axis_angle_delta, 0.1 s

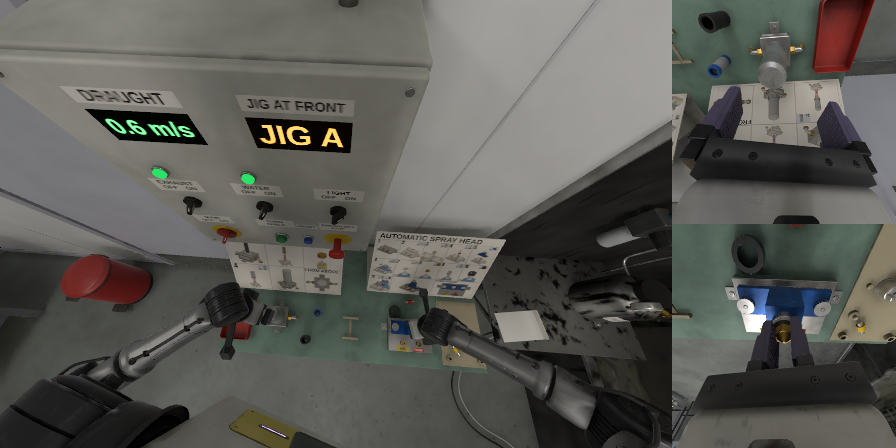R 320 -236 105, 0 0 -100, 45 -89 -1, 18. L 196 264 245, 0 0 -100, 0 100 0, 94. Base. Camera 219 20 939, 41 14 -90, 32 -95 0

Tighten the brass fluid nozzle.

right position: 0.0 0.0 0.0; gripper: 0.8
